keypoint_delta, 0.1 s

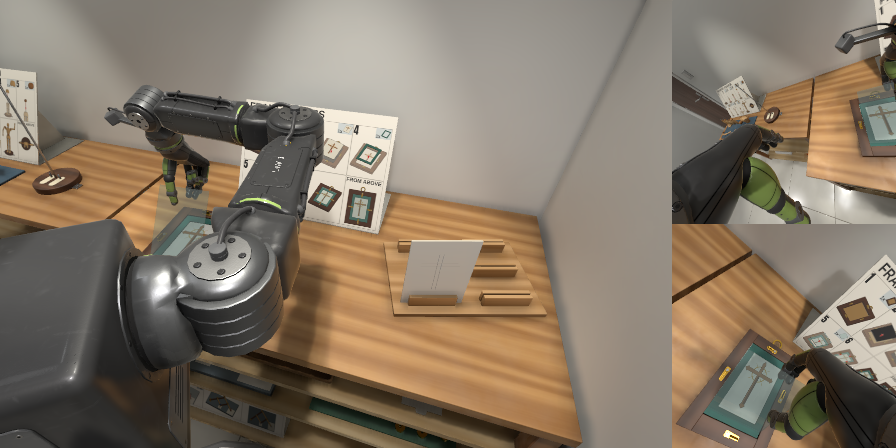R -354 476 662, -11 93 -34, 26 36 90, 45, tips 15 17 124, 23 77 125, 7 77 125, -10 41 61, -22 39 56. L -602 317 484, 0 100 0, 31 0 -95, 96, tips 15 12 123, 21 -106 124, 4 -106 125, -13 -107 122, -28 -104 102. Base. Camera 630, 0 65 76, 100 0 0

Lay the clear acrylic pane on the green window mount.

R503521514499500496501503504t500499500i500501500m500500500r500501503l500501503 L500500501500501499500501499 B500500500
